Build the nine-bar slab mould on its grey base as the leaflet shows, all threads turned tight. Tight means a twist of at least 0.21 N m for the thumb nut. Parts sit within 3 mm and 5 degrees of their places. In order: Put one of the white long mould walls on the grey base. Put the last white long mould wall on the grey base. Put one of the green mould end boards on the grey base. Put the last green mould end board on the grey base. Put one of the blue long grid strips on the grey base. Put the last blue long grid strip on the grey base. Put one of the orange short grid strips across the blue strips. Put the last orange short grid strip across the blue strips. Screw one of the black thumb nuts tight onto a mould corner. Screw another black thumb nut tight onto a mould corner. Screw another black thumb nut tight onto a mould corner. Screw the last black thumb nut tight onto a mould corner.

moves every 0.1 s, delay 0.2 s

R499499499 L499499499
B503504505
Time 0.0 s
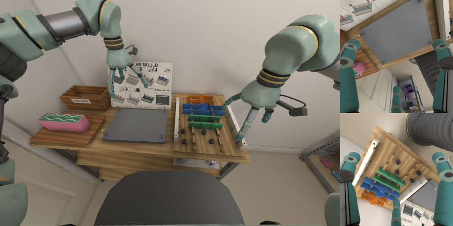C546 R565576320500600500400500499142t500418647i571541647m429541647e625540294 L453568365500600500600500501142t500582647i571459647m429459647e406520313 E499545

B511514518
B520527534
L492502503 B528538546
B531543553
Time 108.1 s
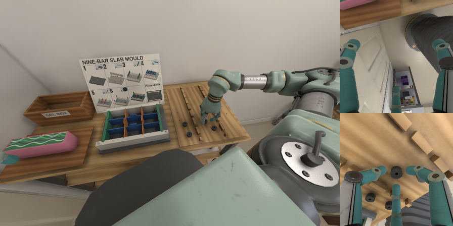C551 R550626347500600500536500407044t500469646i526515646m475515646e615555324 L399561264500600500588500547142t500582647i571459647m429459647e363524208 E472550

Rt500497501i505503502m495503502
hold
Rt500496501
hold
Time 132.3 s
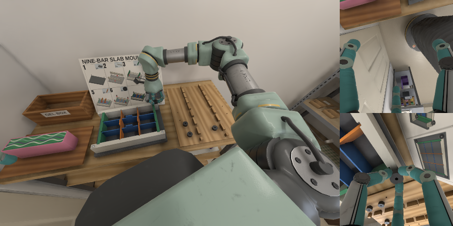C551 R480613370500600500566500575020t500483646i517503645m487513646e549544355 L399560264500600500588500547142t500582647i571459647m429459647e364523207 E472550

Rt501513494i479500490m514480489
R503498498t500504498i493500497m505493497
Rt500499500i501500500m500501500
R503497498t500498500i502501500m498501500
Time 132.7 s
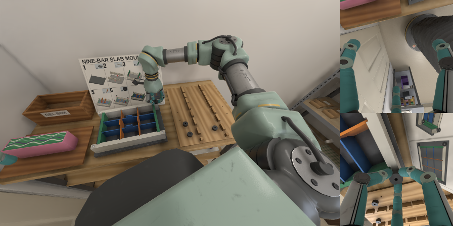C551 R480613370500600500561500580020t500482646i516504645m485513646e549543355 L399560264500600500588500547142t500582647i571459647m429459647e364523207 E472550

R503495498t500497500i502502500m497501500
R507488495500498500500t500496500i502503500m496501500
R512481492500493500500t500488500i510510500m489504500
R526479483500483500500t500488501i511512500m489503501
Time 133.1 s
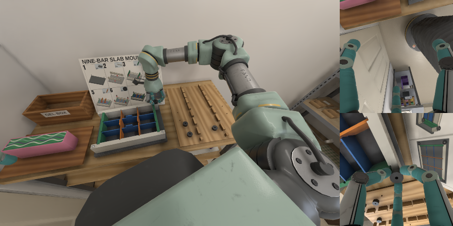C551 R481612369500600499561500579027t500479646i521505646m483514646e549543355 L399560264500600500588500547142t500582647i571459647m429459647e364523207 E472550

R539482474500474500500i508511500m491502501
R550489467500467500500t500496500i503505500
R554495464500464500500i499501501m497500500
R556499463500462500500
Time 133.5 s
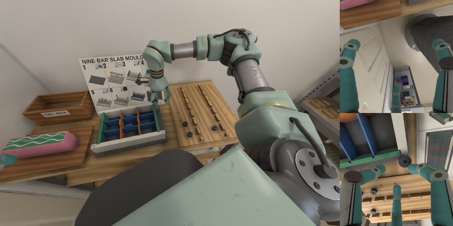C551 R489607364500600500544500590051t500467647i531517646m473517647e556539354 L399560264500600500588500547142t500582647i571459647m429459647e364523207 E472550

R556500463500462500500
R555502463500462499500i499500500
R553507464500464499500
R545520469499469499500
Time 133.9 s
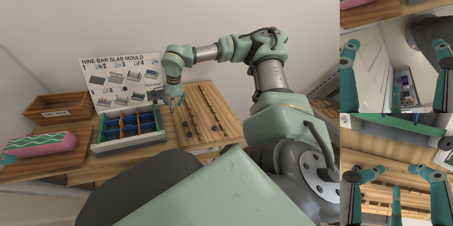C551 R506606352500600500503500600052t500466646i530517647m471517647e574537350 L399560264500600500588500547142t500582647i571459647m429459647e364523207 E472550

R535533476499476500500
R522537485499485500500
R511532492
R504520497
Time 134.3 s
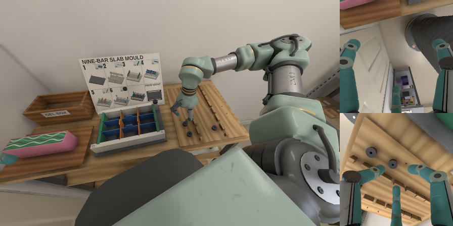C551 R520613343500600500470500595052t500466646i529517647m471517647e588539344 L399560264500600500588500547142t500582647i571459647m429459647e363523208 E472550

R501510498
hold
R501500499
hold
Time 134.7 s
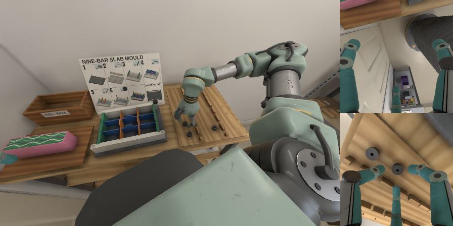C551 R522620341500600500466500594052t500466646i529517647m471517647e590544344 L399560264500600500588500547142t500582647i571459647m429459647e364523208 E472550

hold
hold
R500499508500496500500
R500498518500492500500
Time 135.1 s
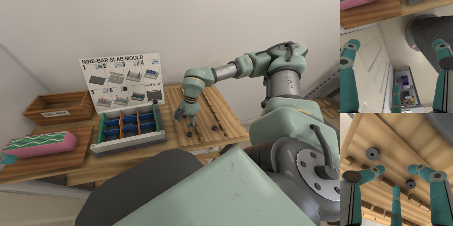C551 R522621342500600500466500594052t500466646i529517647m471517647e590544344 L399560264500600500588500547142t500582647i571459647m429459647e364523208 E472550

R500498530500488500500
R501498536500486500500
R501499534501487500500
R501499528501489500500
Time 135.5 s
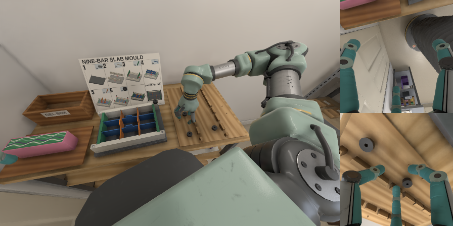C551 R522620348500600499458500591052t500466646i529517647m471517647e590544344 L399560264500600500588500547142t500582647i571459647m429459647e364523208 E472550

R501499517501493500500
hold
hold
hold
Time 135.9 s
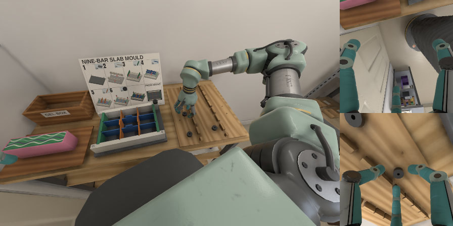C551 R522621357500600500448500585052t500466646i529517647m471517647e589543344 L399560264500600500588500547142t500582647i571459647m429459647e364523208 E472550

hold
R501499502500498500500
R501499505500496500500
R501499506500494500500
R500498506500494500500
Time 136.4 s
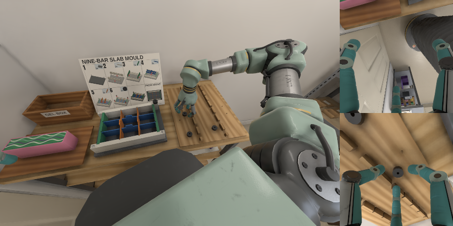C551 R523621357500600500446500584052t500466646i529517647m471517647e589543344 L399560264500600500588500547142t500582647i571459647m429459647e364523208 E472550

hold
hold
R501499500
hold
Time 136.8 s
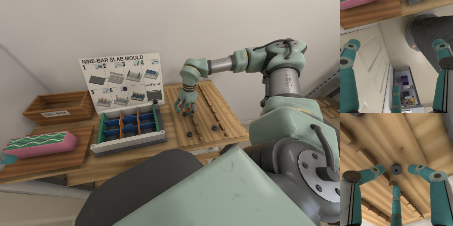C551 R522620359500600500441500581052t500466646i529517647m471517647e589542344 L399560264500600500588500547142t500582647i571459647m429459647e364523208 E472550

hold
R501505499t500504500i496497500m504497500
R501511499
R501517499t500502501i499499500m501499500
R500518499t500505499i493496498m507496498
R500515499t500502500i499500500m501500500
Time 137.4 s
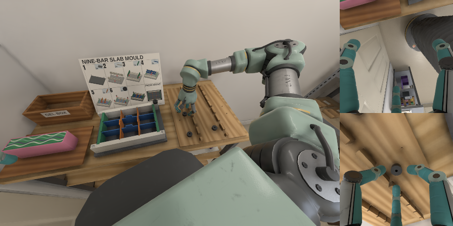C551 R523622360500600500441500581046t500469646i527515647m473515647e589543345 L399560264500600500588500547142t500582647i571459647m429459647e364523208 E472550

R500511499t500506498i491495497m509495497
R500506499t500499501i502501501m498501501
Rm498501501
Rt500497501
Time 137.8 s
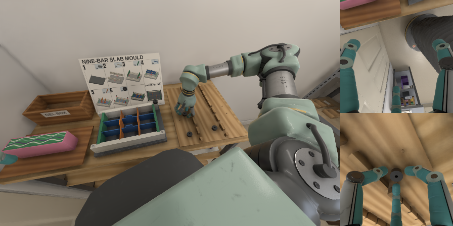C551 R523627360500600500441500581038t500473646i523513646m477513646e588546345 L399560264500600500588500547142t500582647i571459647m429459647e364523208 E472550

R501499499
hold
hold
Rt500509500i492496500m508496500
R500500499t500512500i489494500m511494500
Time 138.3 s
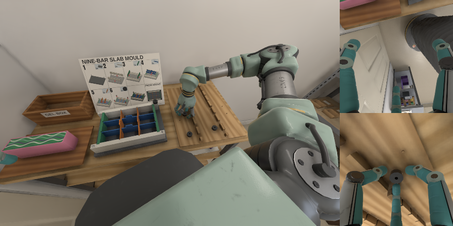C551 R523628360500600500441500581042t500471647i525514647m475514647e588546345 L399560264500600500588500547142t500582647i571459647m429459647e364523208 E472550

Rt500512500i489494500m511494500
Rt500504499i494497498m505497498
Rt500507496i490494494m510494494
R501499499t500512493i484491490m516491490
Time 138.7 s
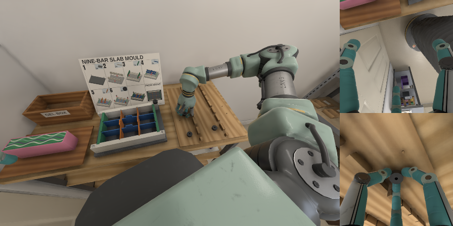C551 R523629360500600500441500581024t500481647i517510648m483510648e588546345 L399560264500600500588500547142t500582647i571459647m429459647e364523208 E472550

Rt500513494i484491491m516491491
R501497499
Ri485491492
R500495499
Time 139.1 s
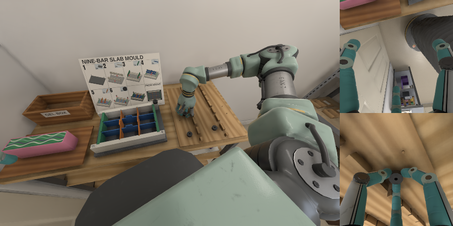C551 R523629359500600500441500581021t500481646i516510646m484509646e588546345 L399560264500600500588500547142t500582647i571459647m429459647e364523208 E472550

R500485499
R500473499
R498456496500498500500
R494445491500496500500
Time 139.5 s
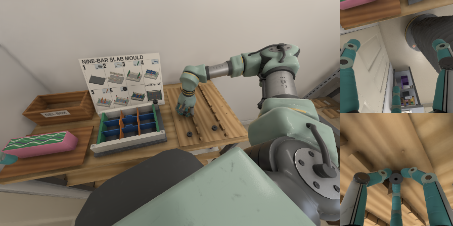C551 R523626359500600500441500581021t500481646i516510646m484509646e588546345 L399560264500600500588500547142t500582647i571459647m429459647e364523208 E472550

R484445479500490500500
R474454467500484500500e480471505
R465471456500479500500
R459484449500476500500
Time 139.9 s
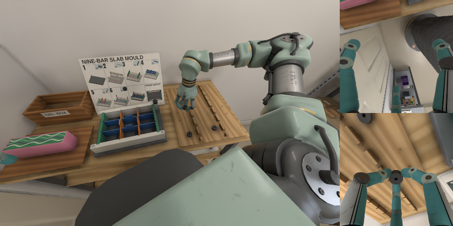C551 R521612357500600500438500579021t500481646i516510646m484509646e588538344 L399560264500600500588500547142t500582647i571459647m429459647e363523208 E472550

R457494446500474500500
R456498444499473500500
R457501445499474500500
R460505448499475500500
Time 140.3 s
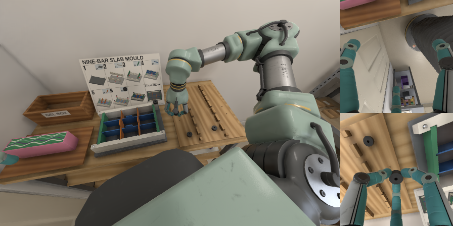C551 R506605340500600501418500557021t500481646i516510646m484509646e577532348 L399561264500600500588500547142t500582647i571459647m429459647e364523208 E472550

R469511459500480500500
R479514472500486500500
R489512484
hold
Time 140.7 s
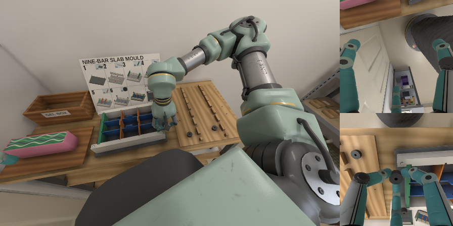C551 R494608325501600501406500533021t500481646i516510646m484509646e557531353 L399561264500600500588500547142t500582647i571459647m429459647e364523208 E472550

hold
Ri486490492m514490492
R501499500500500501500
R501499500
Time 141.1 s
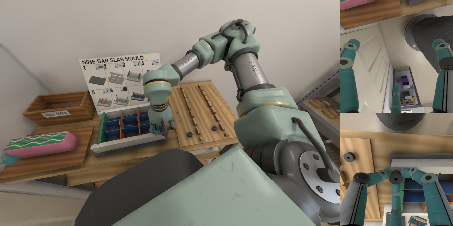C551 R492610322501600500404501530021t500481646i516510646m484509646e551533354 L399561264500600500588500547142t500582647i571459647m429459647e364523208 E472550

hold
R501500499
R501501499
R501503499
R501505500
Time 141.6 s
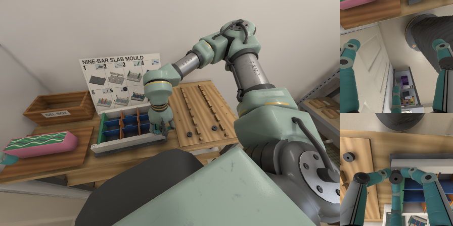C551 R492610322500600500404500530021t500481646i516509646m484509646e552533354 L399561264500600500588500547142t500582647i571459647m429459647e364524208 E472550

R501506500
R501505500
R501504499500503500500
R501502499500509500500
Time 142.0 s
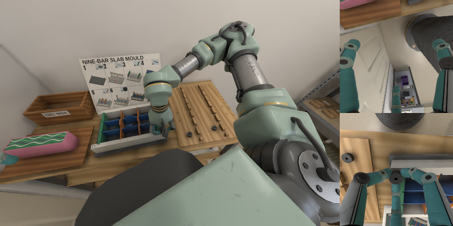C551 R492612322500600500404500530021t500481646i516509646m484509646e551534354 L399561264500600500588500547142t500582647i571459647m429459647e364524208 E472550

R502500499500522500500
R502499499500539500500
R502500499500552500500
R502500499500560500500
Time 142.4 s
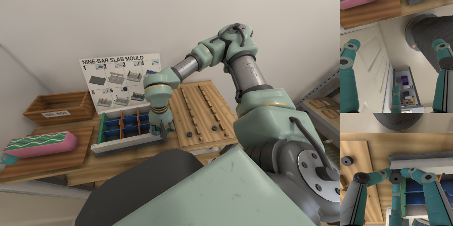C551 R492613322500600500408500538021t500481646i516509646m484509646e551535354 L399561264500600500588500547142t500582647i571459647m429459647e364523208 E472550

R501500499500563500500
R501499499500564501500
R501499499500554501500
R501499499500535501500
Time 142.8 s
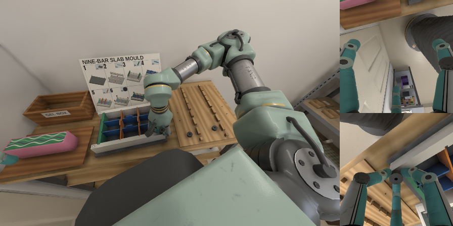C551 R492613322500600500447500585021t500481646i517509646m484509646e552540355 L399561264500600500588500547142t500582647i571459647m429459647e364524208 E472550

hold
R501499499
hold
hold
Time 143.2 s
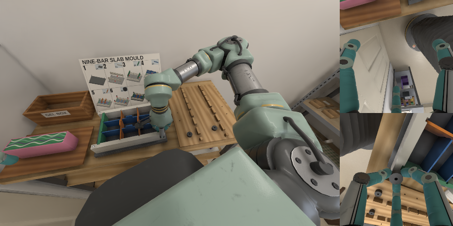C551 R492613322500600500490500600021t500481646i517509646m484509646e553543355 L399561264500600500588500547142t500582647i571459647m429459647e364523207 E472550

Rt500509495i489494494m510492494
Rt500503498i496498498m504497498
R501499500t500499500i501500500m499500500
R501499501t500498500i502501500m498501500
R501499502t500497500i503501500m497501500
R501499503t500496500i503502500m496502500
R501499504t500491500i507504500m493504500
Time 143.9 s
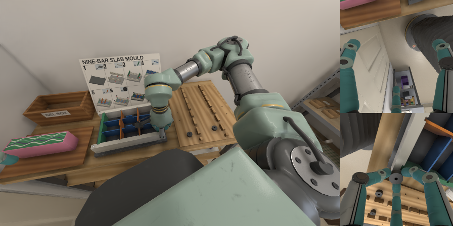C551 R492613322500600500493500600025t500479646i518510647m483510646e553543355 L399561264500600500588500547142t500582647i571459647m429459647e364524208 E472550

R499498505t500491500
R491498507t500495500i504503500m495503500
R483498511t500499500
R483499519
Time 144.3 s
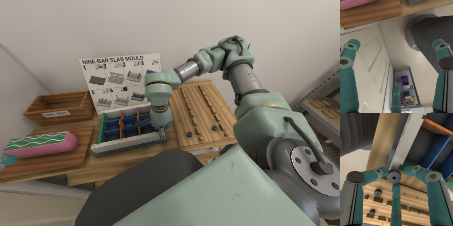C551 R491613324500600500493500600039t500471646i524513646m477513646e553543355 L399561264500600500588500547142t500582647i571459647m429459647e364524208 E472550

R489499526t500502500
R504499528
R518499525t500504500
R530499512t500505499
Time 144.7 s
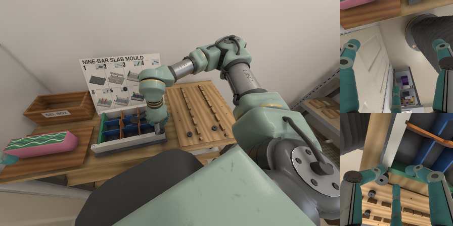C551 R486613329500600500493500600045t500467647i525514646m474515646e551543355 L399561264500600500588500547142t500582647i571459647m429459647e364523208 E472550

R534500497500500499500t500503500
R527500481
R514499471t500498501
R497499471t500496501
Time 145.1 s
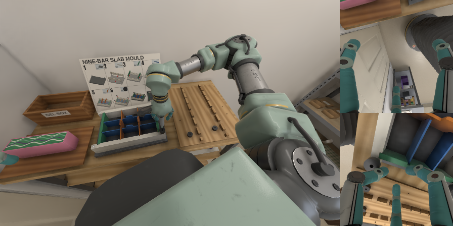C551 R493613334500600500493500600041t500474646i525514647m474515646e560542354 L400561264500600500588500547142t500582647i571459647m429459647e364523207 E472550

R483499477
R474499489t500497500
R471499501t500498500
R477499515
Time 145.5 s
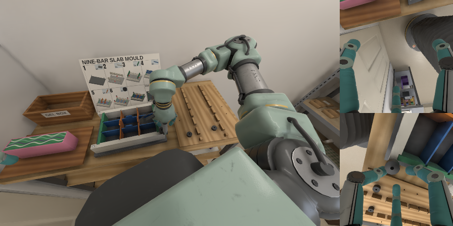C551 R495613327500600500493500600042t500472647i525514647m474515646e557543355 L399561264500600500588500547142t500582647i571459647m429459647e363524208 E472550

R487499525
R503499528t500503499
R518499525t500504499
R529499513t500505499
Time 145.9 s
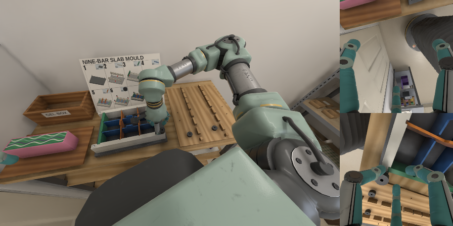C551 R487613328501600500493500600045t500468647i525514647m474515646e551543355 L399561264500600500588500547142t500582647i571459647m429459647e364523208 E472550

R535499497
R527500481
R515500471t500497501
R497499471t500497501
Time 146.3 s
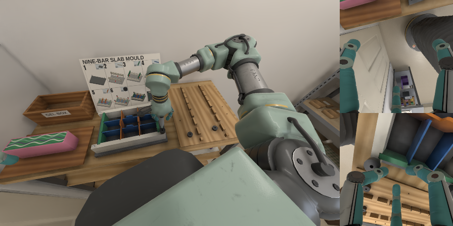C551 R493613334500600500493500600040t500475645i525514647m474515646e560542354 L400561264500600500588500547142t500582647i571459647m429459647e364523207 E472550

R483499477t500495501
R474499489t500496501
R471499501
R477499515
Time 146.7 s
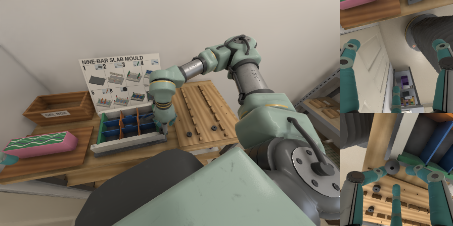C551 R494613326501600500493500600042t500472646i525514647m474515646e557543355 L399561264500600500588500547142t500582647i571459647m429459647e363524208 E472550

R487499525
R504499528t500502499
R519499525t500503499
R529499511t500504499
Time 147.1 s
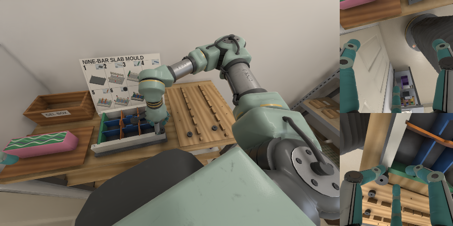C551 R487613329501600500493500600045t500467647i525514647m474515646e551542355 L399561264500600500588500547142t500582647i571459647m429459647e364523208 E472550

R534499496
R527500480
R515500471t500497501
R497500471t500496501
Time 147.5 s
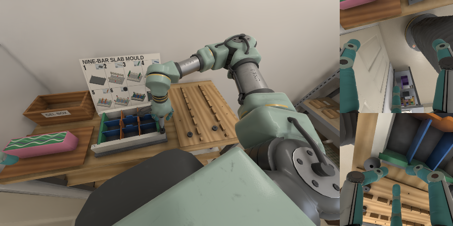C551 R493613334500600500493500600041t500474645i525514647m474515646e559542354 L400561264500600500588500547142t500582647i571459647m429459647e364523207 E472550

R483499477
R474499489t500497501
R471499501t500498501
R477499515
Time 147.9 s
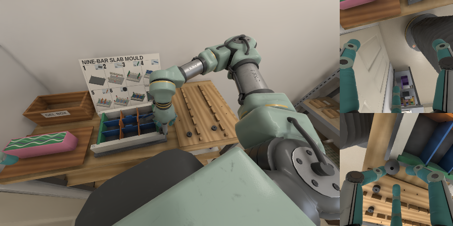C551 R494613326501600500493500600043t500471646i525515647m474515646e557543355 L399561264500600500588500547142t500582647i571459647m429459647e363524208 E472550

R487499525t500503499
R504499528
R519499524t500503499
R529499511t500503499
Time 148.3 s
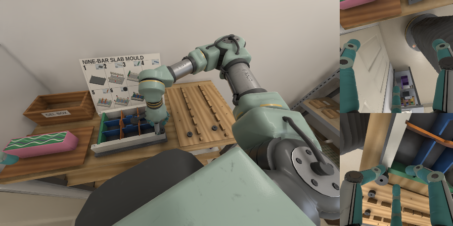C551 R487613329501600500493500600045t500468648i525515647m474515646e551542355 L399561264500600500588500547142t500582647i571459647m429459647e364523208 E472550

R534499496t500502500
R527499481
R515500471t500497501
R497500471t500496501
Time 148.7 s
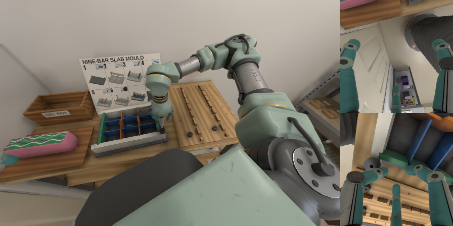C551 R493613334500600500493500600041t500474645i525515647m474515646e559542354 L400561264500600500588500547142t500582647i571459647m429459647e364523207 E472550

R485500476
R484499485t500497501
R489498493
hold
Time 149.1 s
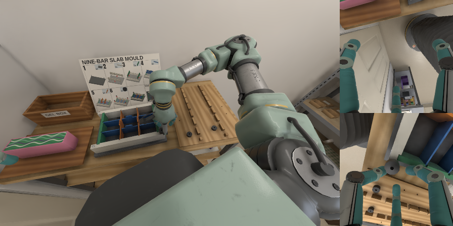C551 R494613326500600500493500600043t500471647i525515647m474515646e557543355 L399561264500600500588500547142t500582647i571459647m429459647e363523208 E472550

hold
R502499499t500501499
hold
R496499501
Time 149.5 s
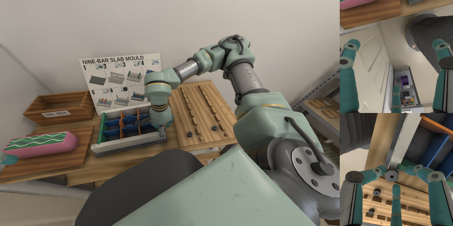C551 R492613325501600500493500600044t500469647i525515647m474515646e554543355 L399561264500600500588500547142t500582647i571459647m429459647e364524208 E472550

R486499505
R481499512
R484500522
R496500527t500503500
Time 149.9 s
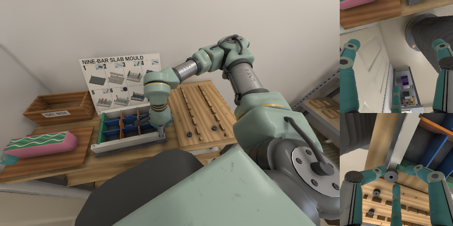C551 R490613325500600500493500600044t500469647i525515647m474515646e552543355 L399561264500600500588500547142t500582647i571459647m429459647e364523208 E472550

R512499527t500503500
R525499518t500504500
R533499504
R531500488
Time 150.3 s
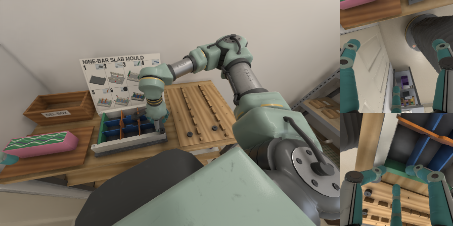C551 R487613333500600500493500600044t500469647i525515647m474515646e553542355 L399561264500600500588500547142t500582647i571459647m429459647e364524208 E472550

R521500475t500497500
R505500471
R489499472t500495501
R478499482t500496501
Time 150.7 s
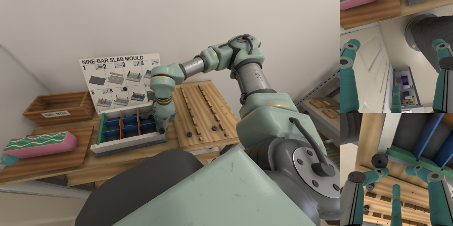C551 R495613332500600500493500600040t500475646i525515647m474515646e561542354 L399561264500600500588500547142t500582647i571459647m429459647e363523207 E472550

R472499494
R474499508
R481499521
R496499527t500502499
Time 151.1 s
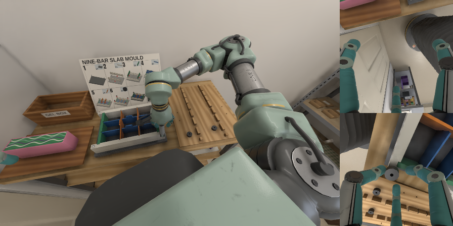C551 R491614325501600500492500600045t500468647i525515647m474515646e553543355 L399561264500600500588500547142t500582647i571459647m429459647e364523208 E472550

R512499528t500503499
R524499518t500504499
R533499504
R531500488
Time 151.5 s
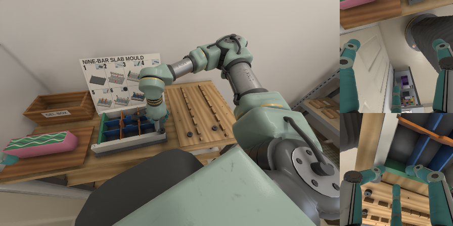C551 R487614333500600500493500600045t500467647i525515647m474515646e553542355 L399561264500600500588500547142t500582647i571459647m429459647e364523208 E472550

R522500475
R506500470t500496501
R490500471t500495502
R478499481t500494502
